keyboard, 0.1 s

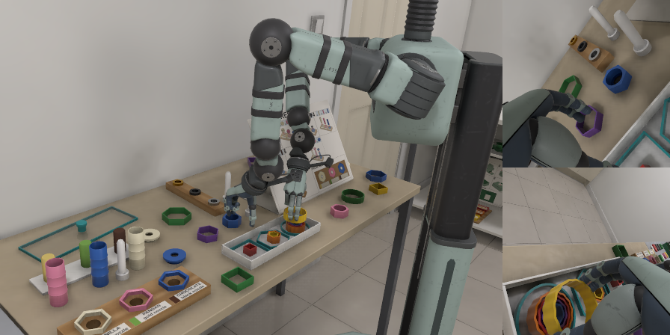R 159 617 1215, 0 100 -1, -25 -1 -97, 59, tips 12 1 105, 20 73 106, 5 73 105, -8 36 47. L 6 591 1117, 1 100 0, 69 -1 -73, 66, tips 13 0 105, 20 -79 105, 5 -79 105, -8 -34 55. Base. Camera 681, 2 38 93, 100 -5 0

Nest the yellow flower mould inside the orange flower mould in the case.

R> d2 f4 w1 x15 L> x1
